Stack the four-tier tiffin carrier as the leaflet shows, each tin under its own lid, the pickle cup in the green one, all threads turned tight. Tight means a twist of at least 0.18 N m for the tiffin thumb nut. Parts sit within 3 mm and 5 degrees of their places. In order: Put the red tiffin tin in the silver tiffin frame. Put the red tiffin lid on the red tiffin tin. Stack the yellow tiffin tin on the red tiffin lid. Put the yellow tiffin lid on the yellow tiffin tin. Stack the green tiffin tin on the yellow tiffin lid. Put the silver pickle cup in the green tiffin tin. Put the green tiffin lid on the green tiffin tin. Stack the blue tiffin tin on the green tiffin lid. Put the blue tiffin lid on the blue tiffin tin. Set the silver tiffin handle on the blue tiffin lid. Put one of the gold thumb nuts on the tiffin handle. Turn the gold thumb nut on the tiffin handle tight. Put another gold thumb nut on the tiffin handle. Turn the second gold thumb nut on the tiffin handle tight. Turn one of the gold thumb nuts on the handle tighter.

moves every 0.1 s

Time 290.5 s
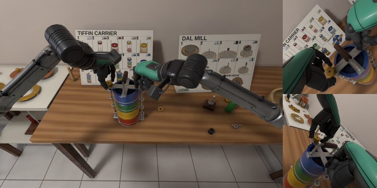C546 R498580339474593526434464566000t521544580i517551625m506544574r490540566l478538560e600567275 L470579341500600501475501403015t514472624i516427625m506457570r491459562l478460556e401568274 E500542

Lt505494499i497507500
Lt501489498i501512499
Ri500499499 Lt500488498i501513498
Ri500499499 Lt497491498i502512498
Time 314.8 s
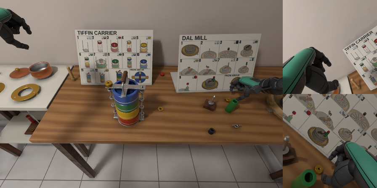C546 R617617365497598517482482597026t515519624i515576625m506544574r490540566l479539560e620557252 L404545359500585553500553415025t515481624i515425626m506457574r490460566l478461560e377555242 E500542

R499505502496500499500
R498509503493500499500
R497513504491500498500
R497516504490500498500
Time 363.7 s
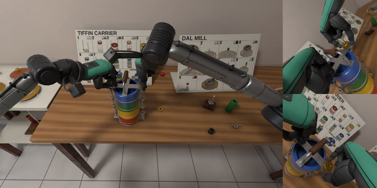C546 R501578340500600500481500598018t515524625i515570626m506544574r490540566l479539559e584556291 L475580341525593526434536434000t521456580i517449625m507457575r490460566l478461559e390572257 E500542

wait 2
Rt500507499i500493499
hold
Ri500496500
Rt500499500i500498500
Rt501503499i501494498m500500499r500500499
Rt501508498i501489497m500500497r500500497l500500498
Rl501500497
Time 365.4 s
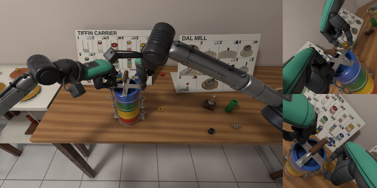C546 R501578340500600500481500598010t515530624i515566625m506544565r490541558l479540553e584556291 L475580341525593526434536434000t521456580i517449625m507457575r490460566l478461559e390572257 E500542

hold
Rm500501498r499501499l500501499
hold
Li499497500
Rr500501499
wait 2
Rt501505499i501495499m500500501r500499501l500500501
Rt500496500i500504500m500500502r500499502
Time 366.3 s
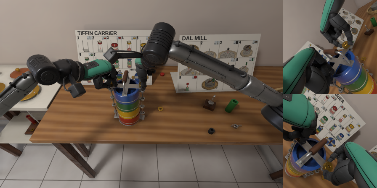C546 R501578340500600500481500598011t515529624i515567626m506545563r490542557l478542551e584556291 L475580341525593526434536434000t521456580i517449625m507456575r490460566l478461559e390572257 E500542

Rt498495500i501505500m500500503r500499503l500499502
Rt493497500i506503500l501499502
Rt488502500i512498500m500500502r500500502l501499502
Rt486506500i514493500m500499502r500500502
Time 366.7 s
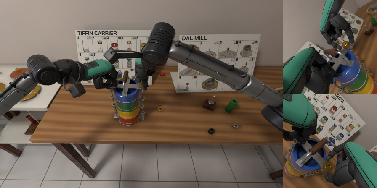C546 R501578340500600500481500598015t505527624i525569626m506545566r490541560l479540554e584556291 L475580341525593526434536434000t521456580i517449625m507456575r490460566l478461559e390572257 E500542

Rt490508500i510492500l500500501
Rt497508500i502492499m500500502l500500501
Rt504510499i496491498r500500501
Rt508510499i494490498
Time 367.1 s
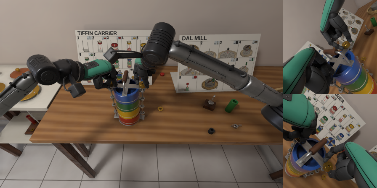C546 R501578340500600500481500598002t499535624i529559625m506544568r490541561l478540555e584556291 L475580341525593526434536434000t521456580i517449625m507456575r490460566l478461559e390572257 E500542

Rt509507500i496494499r500500501
Rt509506500l501500501 Li500498500
Rt510505499i496496498
Rt510506498i494496497m500500501
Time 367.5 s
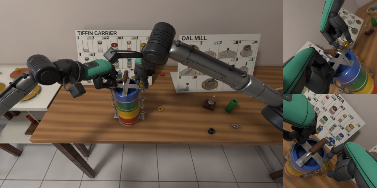C546 R501578340500600500481500598003t502534625i527560626m506544568r490541562l479540556e584556291 L475580341525593526434536434000t521456580i517449625m507456575r490460566l478461559e390572257 E500542

Rt511506498i493495498
Rt511507498i493494498
Rt511508497i494493497
Rt510509497i495492497r500500501
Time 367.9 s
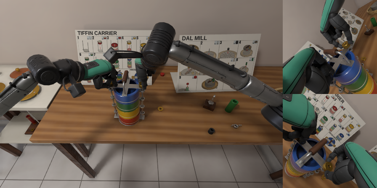C546 R501578340500600500481500598010t511530624i517566626m506544569r490541562l479540556e584556291 L475580341525593526434536434000t521456580i517449625m507456575r490460566l478461559e390572257 E500542

Rt509510497
Rt504499500i498501500
Rt502496499i499504500
Rt501495500i499504500
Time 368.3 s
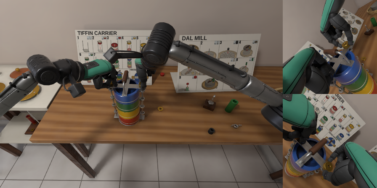C546 R501578340500600500481500598014t516528624i514569625m506544569r490541563l479540556e584556291 L475580341525593526434536434000t521456580i517449625m507456575r490460566l478461559e390572257 E500542

Rt496497500i503502500
Rt490500500i510499500 Li499498500
Rt485505500i515495500
Rt486508500i514493500
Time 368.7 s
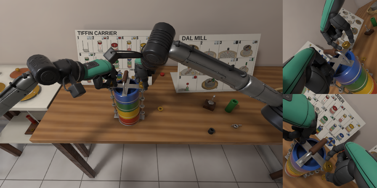C546 R501578340500600500481500598013t503528624i528567626m506544569r490541563l479540556e584556291 L475580341525593526434536434000t521456580i517449625m507456575r490460566l478461559e390572257 E500542

Rt493508500i506492500
Rt501509500i498491499
Rt507510499i494490498
Rt510507500i495493498
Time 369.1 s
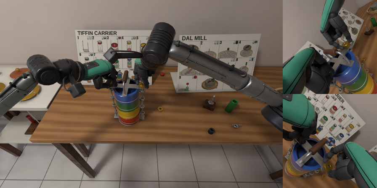C546 R501578340500600500481500598001t500535624i528559625m506544569r490541563l479540556e584556291 L475580341525593526434536434000t521456580i517449625m507456575r490460566l478461559e390572257 E500542

hold
Rt509506499i496496498
Rt509506498i495496498
Rt511506498i494496498
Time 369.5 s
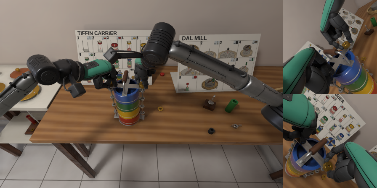C546 R501578340500600500481500598005t504533624i525562625m506544569r490541563l479540556e584556291 L475580341525593526434536434000t521456580i517449625m507456575r490460566l478461559e390572257 E500542

Rt511507498i493495498
Rt512508497i494494497
Rt511509497i495492497
Rt509510497i497491498
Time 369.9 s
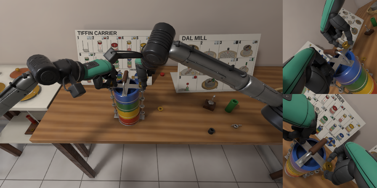C546 R501578340500600500481500598010t513530624i517566625m506544569r490541563l479540556e584556291 L475580341525593526434536434000t521456580i517449625m507457575r490460566l478461559e390572257 E500542

Rt504500500i497501500
Rt502497500i498503500
Rt502495500i499505500
Rt499496500i501503500
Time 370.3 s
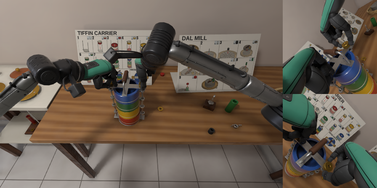C546 R501578340500600500481500598016t516526624i515570626m506544569r490541563l479540556e584556291 L475580341525593526434536434000t521456580i517449625m507457575r490460566l478461559e390572257 E500542

Rt492499500i507501500
Rt486503500i513497500
Rt484507500i514493500
Rt490508499i509492499
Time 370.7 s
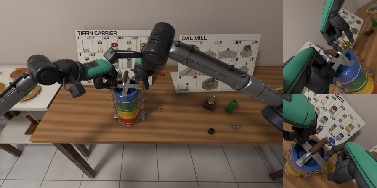C546 R501578340500600500481500598011t500529625i530566626m506544569r490541563l479540556e584556291 L475580341525593526434536434000t521456580i517449625m507456575r490460566l478461559e390572257 E500542

Rt499509499i502491499
Rt506510499i496490498
Rt508510499i494490498
Rt508507500i495495499
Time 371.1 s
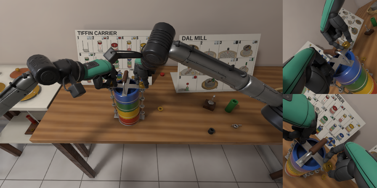C546 R501578340500600500481500598001t501535624i528558625m506544569r490541563l479540556e584556291 L475580341525593526434536434000t521456580i517449625m507456575r490460566l478461559e390572257 E500542

Rt509506499
Rt510506499i496496498
Rt510506498i495496497
Rt511506498i494495497
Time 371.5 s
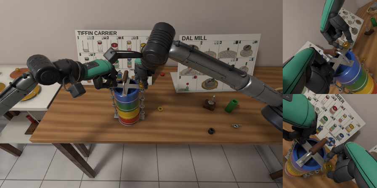C546 R501578340500600500481500598006t505532624i524562625m506544569r490541563l479540556e584556291 L475580341525593526434536434000t521456580i517449625m507456575r490460566l478461559e390572257 E500542

Rt511507497i493494497
Rt511508497i494493498
Rt509509497i495492498
Rt507510497
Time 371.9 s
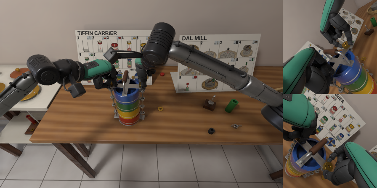C546 R501578340500600500481500598010t515530624i516566626m506544569r490541563l479540556e584556291 L475580341525593526434536434000t521456580i517449625m507456575r490460566l478461559e390572257 E500542

Rt502499500i498502500 Li500498500
Rt501495500i499504500
Rt500495500i499504500
Rt495497500i504503500
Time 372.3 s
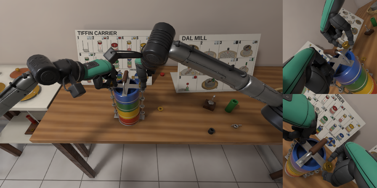C546 R501578340500600500481500598016t516526624i515570626m506544569r490541563l479540556e584556291 L475580341525593526434536434000t521456580i517449625m507456575r490460566l478461559e390572257 E500542

Rt488501500i511499500
Rt484506500i515494500
Rt486508500i512493500
Rt495508500i505492499
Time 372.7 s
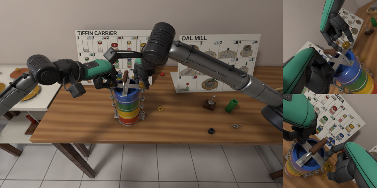C546 R501578340500600500481500598008t498531624i531564626m506544569r490541563l479540556e584556291 L475580341525593526434536434000t521456580i517449625m507456575r490460566l478461559e390572257 E500542

Rt503510499i498491498
Rt508511499i494489498
Rt509507500i495493499
R499501502
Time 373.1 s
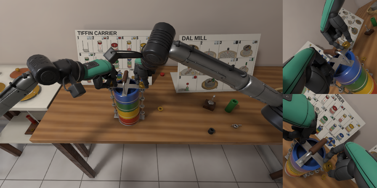C546 R501578340500600500481500598002t501535624i528559626m506544569r490541563l479540556e584556291 L475580341525593526434536434000t521456580i517449625m507456575r490460566l478461559e390572257 E500542

Rt509506499i495496498
Rt510506498
Rt512506498i494496498 Li499499500
Rt512507497i493495497
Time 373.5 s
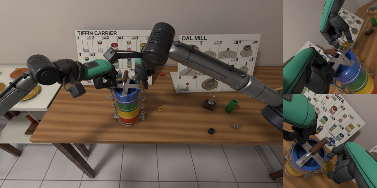C546 R501578340500600500481500598007t505532624i523563626m506544569r490541563l479540556e584556291 L475580341525593526434536434000t521456580i517449625m507456575r490460566l478461559e390572257 E500542

Rt512508497i493494497
Rt511509497i495492497
Rt509510497i497491498
Rt505500500i498501500
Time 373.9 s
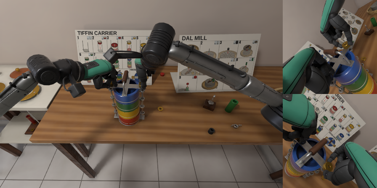C546 R501578340500600500481500598010t514530624i516566625m506544569r490541563l479540556e584556291 L475580341525593526434536434000t521456580i517450625m507456575r490460566l478461559e390572257 E500542

Rt503497500i499503500
Rt501495500i499504500
Rt497496500i501503500
Rt490499500i508501500 Li499498500
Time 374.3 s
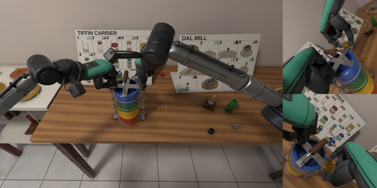C546 R501578340500600500481500598017t516526624i515570626m506544569r490541563l479540556e584556291 L475580341525593526434536434000t521456580i517449625m507457575r490460566l478461559e390572257 E500542

Rt485504500i514496500
Rt485508500i515493500
Rt492509500i508492500
Rt500509500i500491499
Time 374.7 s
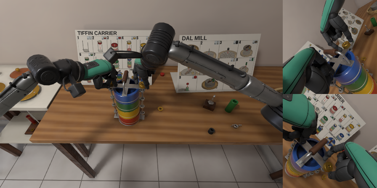C546 R501578340500600500481500598006t498533624i531563626m506544569r490541563l479540556e584556291 L475580341525593526434536434000t521456580i517449625m507457575r490460566l478461559e390572257 E500542

Rt507510499i495490498
Rt508510498i494490497
Rt509507499i496495498
Rt509506499i496496498
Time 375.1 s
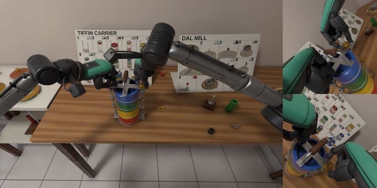C546 R501578340500600500481500598002t501534624i527558625m506544569r490541563l479540556e584556291 L475580341525593526434536434000t521456580i517449625m507456575r490460566l478461559e390572257 E500542

Rt510506499i496497498
Rt511507498i495496498
Rt512507498i494496498
Rt512508497i493495498
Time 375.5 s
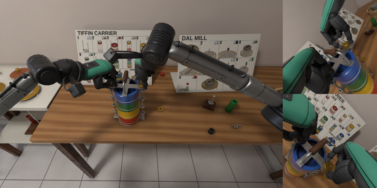C546 R501578340500600500481500598008t508531624i522564625m506544569r490541563l479540556e584556291 L475580341525593526434536434000t521456580i517449625m507456575r490460566l478461559e390572257 E500542

Rt511509497i494493498
Rt510510497i496492498
hold
Rt503498500i498502500
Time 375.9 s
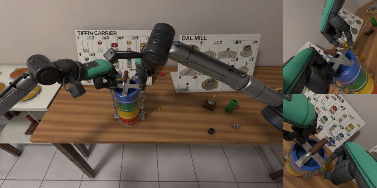C546 R501578340500600500481500598010t516530624i515566626m506544569r490541563l479540556e584556291 L475580341525593526434536434000t521456580i517450625m507457575r490460566l478461559e390572257 E500542

Rt502496500i499505500
Rt499496500
Rt493498500i505502500
Rt487502500i512498500
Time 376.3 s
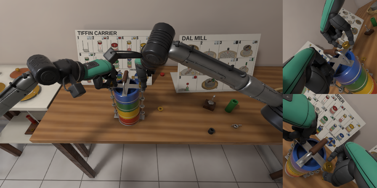C546 R501578340500600500481500598016t512526624i518570626m506544569r490541563l479540556e584556291 L475580341525593526434536434000t521456580i517449625m507456575r490460566l478461559e390572257 E500542

Rt484506500i515494500
Rt489508500i511492500
Rt496509499i503492499
Rt505510499i497491498
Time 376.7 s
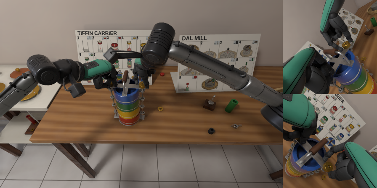C546 R501578340500600500481500598005t499533624i531562626m506544569r490541563l479540556e584556291 L475580341525593526434536434000t521456580i517449625m507457575r490460566l478461559e390572257 E500542

Rt508510499i494490498
Rt509507500i495494499
Rt509506499
R500501502t510506499i496496498
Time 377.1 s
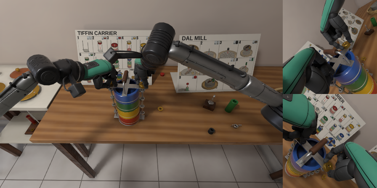C546 R501578340500600500481500598003t502534624i527559626m506544569r490541563l479540556e584556291 L475580341525593526434536434000t521456580i517449625m507457575r490460566l478461559e390572257 E500542

Rt510506498i495496497 Li500498500
Rt511507498i494496498
Rt511507498i493495498
Rt511508497i494494498
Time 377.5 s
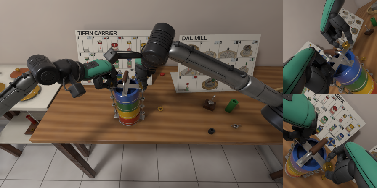C546 R501578340500600500481500598009t509530625i520564626m506544569r490541563l479540556e584556291 L475580341525593526434536434000t521456580i517449625m507456575r490460566l478461559e390572257 E500542

Rt510510497i495492498
hold
Rt503499500i498501500
Rt502496500i499504500
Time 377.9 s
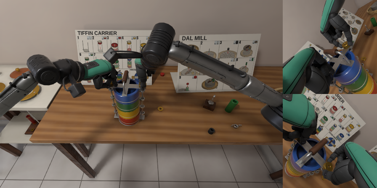C546 R501578340500600500481500598010t516530624i515566626m506544569r490541563l479540556e584556291 L475580341525593526434536434000t521456580i517449625m507456575r490460566l478461559e390572257 E500542

Rt501495500i499505500
Rt496497499i503503499
Rt488500499i509500499
Rt483505500i514495500
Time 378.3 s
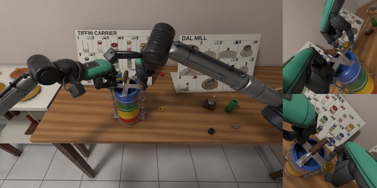C546 R501578340500600500481500598016t508526624i522570625m506544569r490541563l479540556e584556291 L475580341525593526434536434000t521456580i517449625m507456575r490460566l478461559e390572257 E500542

Rt485508500i513493500 Li499498500
Rt494509500i507492500
Rt502510500i499491499
Rt508510499i495490498
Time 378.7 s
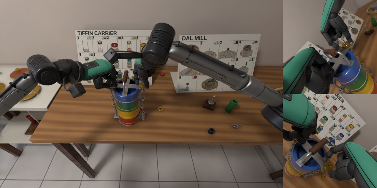C546 R501578340500600500481500598003t499535624i531561625m506544569r490541563l479540556e584556291 L475580341525593526434536434000t521456580i517449625m507456575r490460566l478461559e390572257 E500542

Rt509507500i494493498
Rt509506499
Rt510505499
Rt510506499i495495498
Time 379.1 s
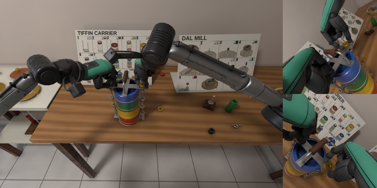C546 R501578340500600500481500598003t502534624i527560625m506544569r490541563l479540556e584556291 L475580341525593526434536434000t521456580i517449625m507456575r490460566l478461559e390572257 E500542

Rt511506498i494496498
Rt511507498i493495498
Rt512508497i494494497
Rt511509497i494492497
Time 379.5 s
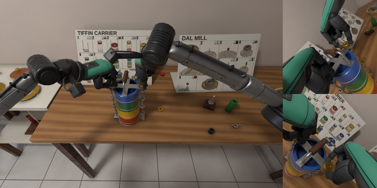C546 R501578340500600500481500598009t510530624i519565626m506544569r490541563l479540556e584556291 L475580341525593526434536434000t521456580i517449625m507457575r490460566l478461559e390572257 E500542

Rt510510497
Rt505500500i497500500
Rt503498499i499503500
Rt501495500i499504500
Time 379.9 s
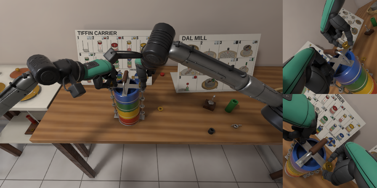C546 R501578340500600500481500598013t516528624i515569626m506544569r490541563l479540556e584556291 L475580341525593526434536434000t521456580i517449625m507456575r490460566l478461559e390572257 E500542

Rt499496500i501503500
Rt492498500i507501500
Rt485503500i513497500
Rt484507500i515493500
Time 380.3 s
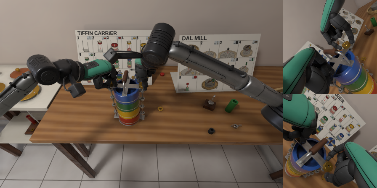C546 R501578340500600500481500598015t505527624i525569626m506544569r490541563l479540556e584556291 L475580341525593526434536434000t521456580i517449625m507456575r490460566l478461559e390572257 E500542

Rt490509500i510492500
Rt499509500i502492499
Rt506510499i496490498
Rt508510499i493490498
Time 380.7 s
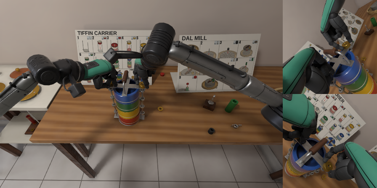C546 R501578340500600500481500598001t500535624i529558625m506544569r490541563l479540556e584556291 L475580341525593526434536434000t521456580i517449625m507456575r490460566l478461559e390572257 E500542

Rt509507499i495495498
Rt509506499
Rt510506499i496496498
Rt511506498i495496498
